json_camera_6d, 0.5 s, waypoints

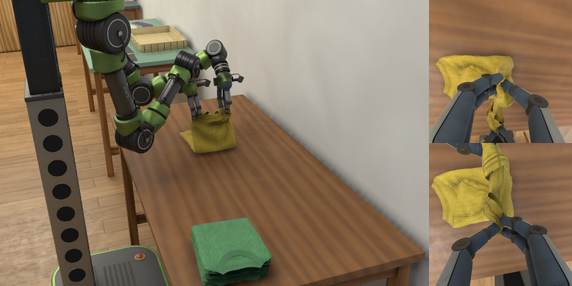R -75 -112 1918, 20 91 38, 27 32 -91, 0, tips 0 -8 145, 12 7 146, -12 7 147. L 45 -135 1956, 7 95 31, 30 28 -91, 0, tips 0 9 145, 12 -4 146, -12 -8 147. Base. Camera 876, -3 -90 -43
{"right": {"position": [-0.075, -0.112, 1.918], "rotation": [0.942, -0.281, 0.185, 0.273, 0.317, -0.908], "gripper": 0.000, "thumb": [0.000, -0.008, 0.145], "index": [0.012, 0.007, 0.146], "middle": [-0.012, 0.007, 0.147]}, "left": {"position": [0.045, -0.135, 1.956], "rotation": [0.951, -0.157, 0.268, 0.303, 0.278, -0.912], "gripper": 0.000, "thumb": [0.000, 0.009, 0.145], "index": [0.012, -0.004, 0.146], "middle": [-0.012, -0.008, 0.147]}, "base": [0.000, 0.000, 0.000]}

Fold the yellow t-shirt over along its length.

{"right": {"position": [-0.093, -0.103, 1.977], "rotation": [0.936, -0.291, 0.196, 0.262, 0.206, -0.943], "gripper": 0.000, "thumb": [0.000, 0.007, 0.138], "index": [0.012, -0.003, 0.141], "middle": [-0.012, -0.008, 0.141]}, "left": {"position": [0.029, -0.126, 2.014], "rotation": [0.951, -0.155, 0.269, 0.288, 0.118, -0.950], "gripper": 0.000, "thumb": [0.000, -0.008, 0.136], "index": [0.012, 0.008, 0.140], "middle": [-0.012, 0.006, 0.140]}, "base": [0.000, 0.000, 0.000]}
